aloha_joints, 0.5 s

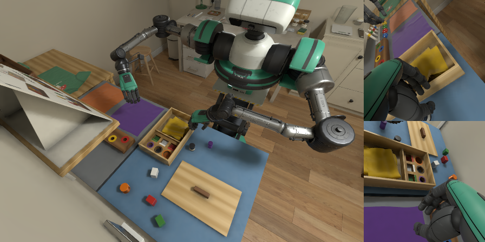R joints 91 104 -87 106 122 -67 -62, 378 -439 949, 0 -1 -100, 56 83 -1, 21, tips 15 29 125, 21 65 126, 4 65 125, -13 65 122, -28 67 110. L joints 82 32 -88 119 78 -54 -5, 334 -81 891, 1 0 -100, 1 100 0, 21, tips 15 -29 125, 21 -66 126, 4 -62 124, -13 -63 121, -28 -66 109. Torso joints 239. Base. Camera 794 120 1534, -53 -35 -77, -52 85 -3
[1.423, 0.557, -1.527, 2.078, 1.356, -0.944, -0.081, 0.21, 0.015, -0.029, 0.125, 0.021, -0.066, 0.126, 0.004, -0.062, 0.124, -0.013, -0.063, 0.121, -0.028, -0.066, 0.109, 1.592, 1.821, -1.515, 1.849, 2.130, -1.166, -1.081, 0.22, 0.015, 0.029, 0.125, 0.021, 0.065, 0.126, 0.004, 0.065, 0.125, -0.013, 0.065, 0.122, -0.028, 0.067, 0.110, 0.239, 0.000, 0.000, 0.000]

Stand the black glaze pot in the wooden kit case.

[1.423, 0.556, -1.527, 2.078, 1.356, -0.944, -0.081, 0.74, 0.015, 0.012, 0.124, 0.015, -0.106, 0.124, 0.006, -0.042, 0.077, -0.010, -0.039, 0.069, -0.020, -0.038, 0.061, 1.592, 1.821, -1.515, 1.849, 2.130, -1.166, -1.081, 0.22, 0.015, 0.028, 0.125, 0.021, 0.065, 0.126, 0.004, 0.065, 0.125, -0.013, 0.065, 0.122, -0.028, 0.068, 0.110, 0.239, 0.000, 0.000, 0.000]
